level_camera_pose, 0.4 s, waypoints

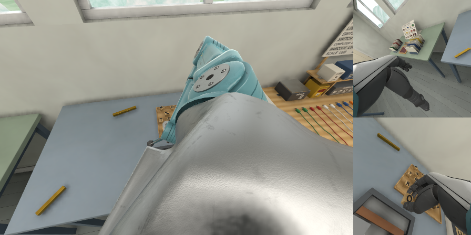R -41 601 367, -1 100 0, -13 -1 99, 23, tips 15 28 124, 24 65 126, 6 67 125. L -468 306 -235, 0 100 0, 94 0 -34, 96, tips 15 12 123, 21 -106 124, 4 -106 125. Base. Head -70 51. Camera 686, 0 77 63, 100 0 0
R490650342499600500487499599023t500500500i500500500m500500500 L383577191500600500594500466096t500500500i500500500m500500500 B500500500 E500500

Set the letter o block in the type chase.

R487653320500600500483500599009t502514496i499492498m500494498
